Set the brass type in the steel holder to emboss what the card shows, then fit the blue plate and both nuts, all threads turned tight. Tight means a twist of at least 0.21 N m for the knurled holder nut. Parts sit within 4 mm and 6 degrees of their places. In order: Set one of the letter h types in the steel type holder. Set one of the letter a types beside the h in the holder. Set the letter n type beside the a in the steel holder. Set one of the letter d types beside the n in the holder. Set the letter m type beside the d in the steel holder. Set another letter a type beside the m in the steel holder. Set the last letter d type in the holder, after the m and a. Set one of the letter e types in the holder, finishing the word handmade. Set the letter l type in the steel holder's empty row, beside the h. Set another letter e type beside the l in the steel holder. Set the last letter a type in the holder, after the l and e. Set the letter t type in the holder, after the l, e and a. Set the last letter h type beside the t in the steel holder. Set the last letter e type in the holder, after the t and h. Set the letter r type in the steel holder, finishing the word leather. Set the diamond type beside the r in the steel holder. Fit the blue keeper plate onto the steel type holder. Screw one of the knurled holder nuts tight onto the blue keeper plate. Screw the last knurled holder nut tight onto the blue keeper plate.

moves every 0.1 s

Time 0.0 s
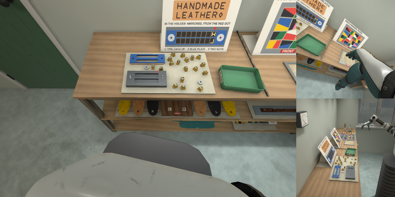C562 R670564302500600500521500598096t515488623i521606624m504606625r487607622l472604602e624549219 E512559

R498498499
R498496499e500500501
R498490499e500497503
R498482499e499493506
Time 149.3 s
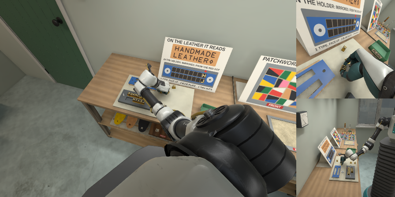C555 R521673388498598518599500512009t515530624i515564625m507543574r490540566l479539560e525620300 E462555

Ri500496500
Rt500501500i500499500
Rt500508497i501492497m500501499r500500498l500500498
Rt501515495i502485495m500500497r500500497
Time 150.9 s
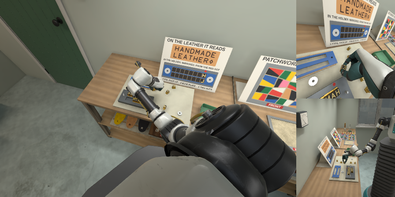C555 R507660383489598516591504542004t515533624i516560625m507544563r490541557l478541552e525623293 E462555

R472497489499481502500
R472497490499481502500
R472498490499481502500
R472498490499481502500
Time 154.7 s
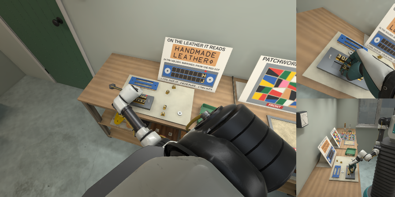C555 R472669369482598502531504595004t517534623i515561625m507545563r490543556l478542551e513627275 E462555

R497483502493500502500
R498487501495500501500
R499493500497500501500
hold
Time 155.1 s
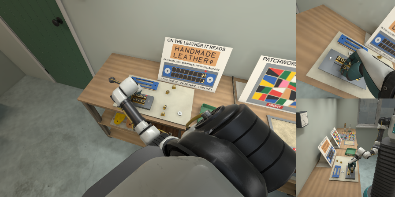C555 R471664370479598494531513594004t517534623i515561625m507545563r490543556l478542551e512626279 E462555

hold
R499502498501498499500
R499506498502496499500
R500509498
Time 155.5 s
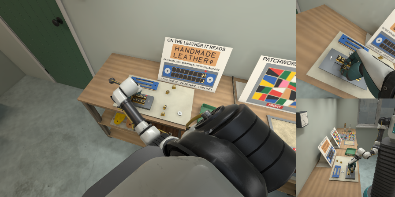C555 R471665369480598494529512595004t517534623i515561625m507545563r490543556l478542551e512626279 E462555

R501508499t499516494i503481492
R501506499
R501504499
R501501500
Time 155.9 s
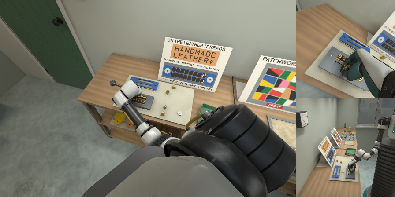C555 R471668369480598494528512595004t514533623i516560625m507545563r490543556l478542551e513626278 E462555

R501500501501500500500
R500500500505500499500
R499502497509500498500
R499503495510500497500t503518494i503483494
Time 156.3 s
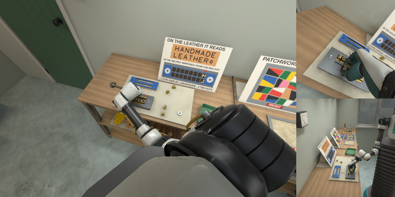C555 R471669370481598500528506596005t514532624i516560624m507545563r490543556l478542551e513627276 E462555

R500503495508500497500
R500502497
R500501498502500500500
R500499499
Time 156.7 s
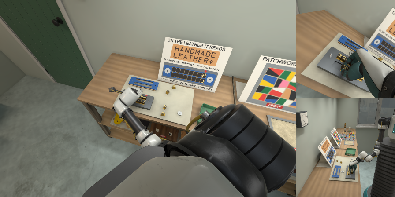C555 R472670369484598507528498596004t515533624i516560625m507545563r490543556l478542551e513627272 E462555

hold
hold
Rt501509498i502491497
R500498499t500501500i500499500
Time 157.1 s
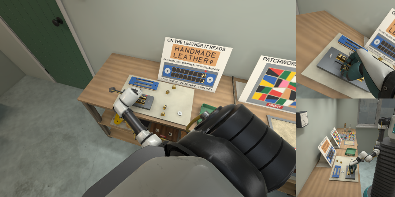C555 R472670369483598507528498596005t515533624i516561625m507545563r490543556l478542551e513627272 E462555

R500497499t500498500i500502500
R499495499t500497500i499503500
R499489499
R500483499t500500499i500500499
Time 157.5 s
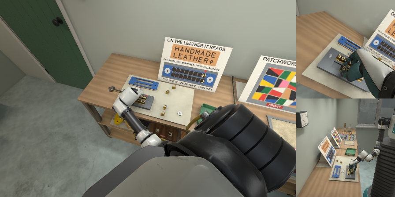C555 R472668369483598508528498596009t515530624i515564625m507545563r490543556l478542551e513627272 E462555

R507481502500504500500t500497500i500503500m500498503r500499502l500500502
R514482504500508500500t500496500i500504500m499499507r500498506l500499504
R523487508500512500500t500496501m499501505r500499505l501497504
R529493510499515500500m500500503l501498505
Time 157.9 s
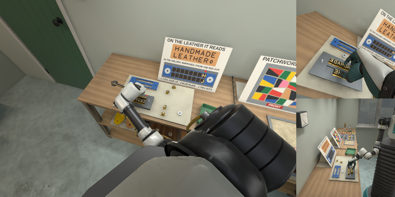C555 R479662372484598509540498592015t515526624i515568625m506544569r490541561l478540555e515627274 E462555

R533497511499517500500m500500502r500500502l500500503
R535497511500518500500m500500502r500500502l500500503
R536497511500519500500m500500502r500500502
R535497511500519500500m500500502r500500502
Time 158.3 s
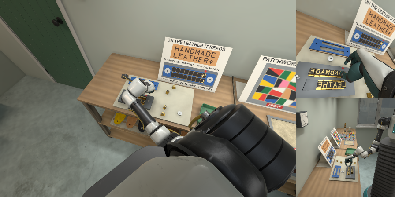C555 R493662377486598513562499578015t515525624i515568625m506543571r490541563l478539559e522627280 E462555

R535497512500518500500m500500502r500500502l501500501
R535497512500518499500m500500502
R535498512500519499500m500500502r500499501
R535498512500519500500m500500502r500499501
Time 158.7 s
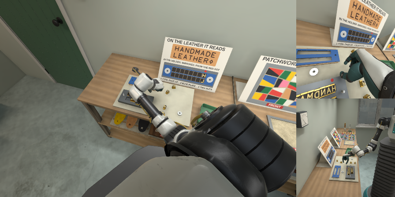C555 R508661382490598516581499559015t515525624i515568625m506543573r490541565l479539559e528626287 E462555

R535499512500518500500
R535499512500518500500
R535499511500519500500
R535499511500519500500
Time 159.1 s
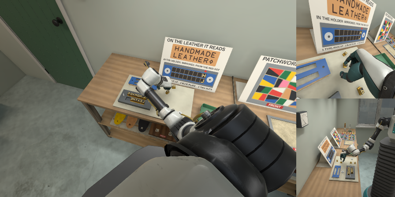C555 R523662387494598518593499536015t515525624i515568625m506543574r490540566l479539559e534623295 E462555

R535499512500519500500
R535500512500518500500
R533502511500517500500
R530504510500516500500
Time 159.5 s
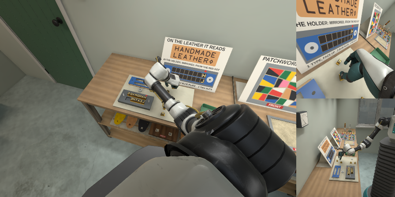C555 R537663392498598519599500512015t515525624i515568625m506543574r490540566l479539560e539618303 E462555

R524506507500513500500
R517506505500509500500
R509504502500505500500
hold
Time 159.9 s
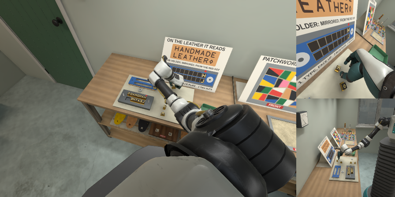C555 R543666395500598519600500500015t515525624i515568625m506543574r490540566l479539560e539615307 E462555

hold
hold
R500504504
R501509509
R501513509
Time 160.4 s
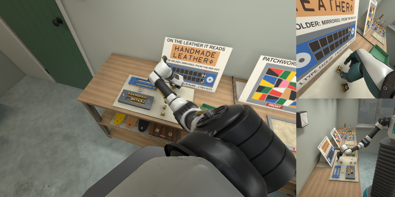C555 R543668397500598519600500500015t515525624i515568625m506543574r490540566l479539560e537614309 E462555

R500513506t500505500i500497500
R500511502
R500507500t500505500i500496500
R500503498t500504500i500496500
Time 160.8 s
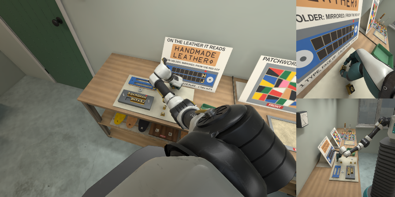C555 R544673398500598519600500500010t515530624i516565625m506543574r490540566l479539560e534613310 E462555

Rt500499500i500496500
R500499499t499500500i500498500
Rt500506498i500496498m500500499
Rt501514496i502489496m500500497r500500497l500500498
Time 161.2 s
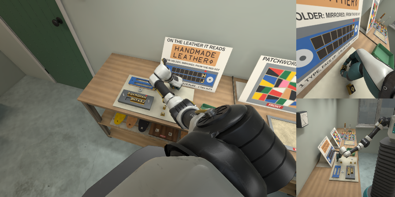C555 R544674398500598519600500500007t515530625i516562625m506543574r490540566l479539560e534613310 E462555

R500496499t502520493i503483494
R500492498m500500497r500500497l501500497
R500487498m500500497r500500497
R500482499t502517494m500500497l501501498
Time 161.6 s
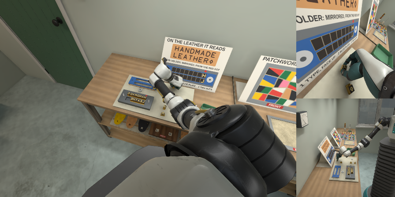C555 R544671398500598519600500500004t515534624i516561625m507543570r490540562l479539556e535614310 E462555

R499478498m500500497r500500497l500500498
R492477496500497500500m500500497l500500498
R484478493500492501500m500500497r500501497l500500498
R475482490500488501500
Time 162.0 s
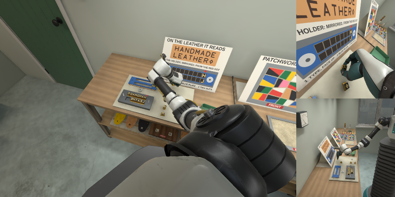C555 R541663397498598519600501505004t515534624i516561625m507544566r490540559l479540554e538615308 E462555

R469487487500485501500m500500497r500501498l500501498
R464492486499483502500
R462495486499482502500
R461497486499481502500m500501499r500501499l500501499
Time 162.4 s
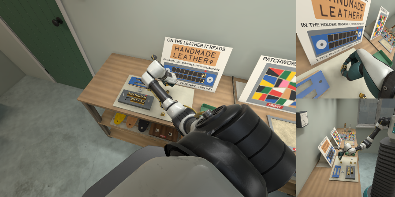C555 R527660392492598517596503528004t515534624i516561625m507544563r490541557l478541552e536619302 E462555

R462497486500481502500
R462497486500482502500
R462498485499482502500m500501500r499502499
R461498486499482502500
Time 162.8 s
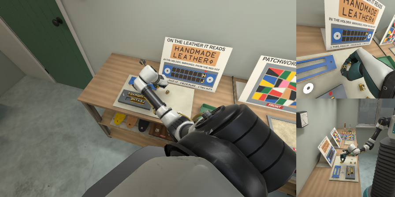C555 R513660387487598514587505549004t515534624i516561625m507545563r490542556l478542551e531623295 E462555

R461498486499481502500
R461498486499481502500
R462499486498482502500
R462500486498482502500
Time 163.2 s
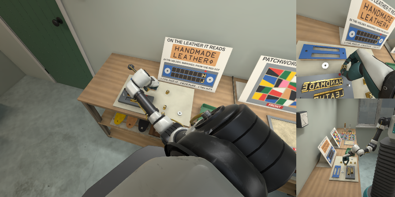C555 R495660381481598507569509572004t515534624i516561625m507545563r490543556l478542551e524625289 E462555

R461500486499481502500
R461500486499481502500
R462500486499482501500
R463501487498483501500
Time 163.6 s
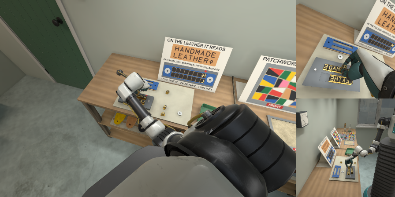C555 R479660375478598499548511587004t515534624i516561625m507545563r490543556l478542551e516625284 E462555

R466503488498484501500
R473505491499487501500
R480507492499491501500
R489504495500495501500
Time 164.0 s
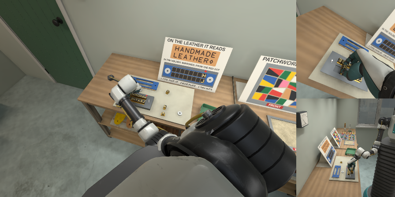C555 R468663371478597493531514594004t515534624i516561625m507545563r490543556l478542551e510625281 E462555

hold
hold
hold
R500503497500502499500
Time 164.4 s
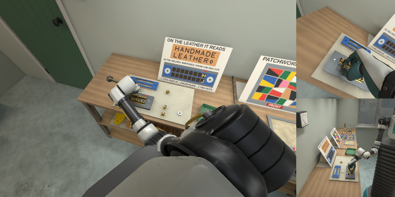C555 R467663371478597493529514595004t515534624i516561625m507545563r490543556l478542551e509625281 E462555

R499507496501503498500t503516494i502483493
R499509496
R500508498500501499500
R501506499
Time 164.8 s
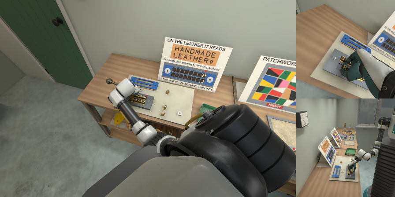C555 R467667370479598494532513594005t516533623i516561624m507545563r490543556l478542551e509625280 E462555

R501504499
R501501500
R501500501501500500500
R500500500505500499500
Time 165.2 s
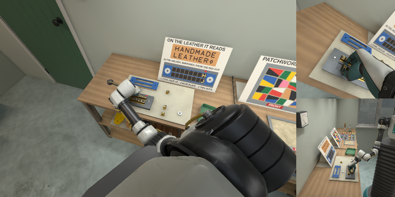C555 R468669370480598493532513594005t516533623i516561624m507545563r490543556l478542551e509625280 E462555

R499502497509500497500
R498503494510500497500
R499502495508500497500
R500501496505500499500
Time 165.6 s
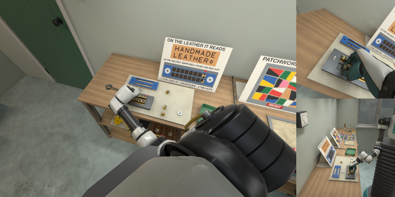C555 R468670370483598505532500595004t516534623i516561624m507545563r490543556l478542551e509626275 E462555

R500500497
hold
R500499498
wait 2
Rt501508498i502491497
